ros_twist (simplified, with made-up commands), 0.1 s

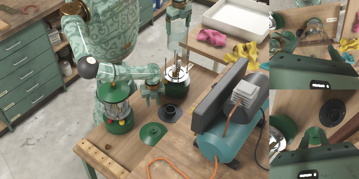R 459 -180 128, -1 0 -100, 65 76 0, 33. L 424 74 411, 0 0 -100, 33 94 0, 100. Base. Camera 1049 -919 1209, -48 50 -72, 77 64 -6

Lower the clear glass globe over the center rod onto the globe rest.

right_twist: {linear: {x: 0.000, y: 0.000, z: 0.000}, angular: {x: 0.00, y: 0.00, z: 0.00}}
right_gripper: {position: 0.033}
left_twist: {linear: {x: 0.008, y: 0.010, z: -0.016}, angular: {x: 0.00, y: 0.00, z: 0.00}}
left_gripper: {position: 0.093}
cmd_vel: {linear: {x: 0.000, y: 0.000}, angular: {z: 0.00}}
